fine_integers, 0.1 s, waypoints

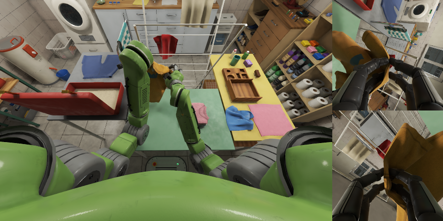R 588 -29 1151, 95 11 -31, -29 69 -66, 0, tips 19 -8 145, 18 7 144, -18 8 144, -18 -8 144. L 577 124 1246, 81 16 -56, 50 32 81, 0, tips 19 9 145, 18 -6 143, -18 -7 144, -18 7 144. Base. Head 0 62. Camera 97 0 1600, 47 0 -88, 0 -100 0
58790,-2932,115106,-8147,17254,-4487,0,1914,-840,14466,1842,699,14406,-1842,764,14416,-1842,-754,14427,57740,12434,124597,12576,19350,8495,0,1857,884,14452,1842,-555,14344,-1842,-693,14390,-1842,676,14409,0,0,0,9,10828

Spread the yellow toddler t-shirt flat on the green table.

57988,-2990,116518,-9780,17331,-5263,0,1882,1211,13318,1842,-2171,12651,-1842,-2144,12587,-1842,2154,12596,57040,13718,124291,13363,18807,8540,0,1848,-1091,13368,1842,2153,12670,-1842,2126,12620,-1842,-2223,12513,27,-20,-1,-104,10766
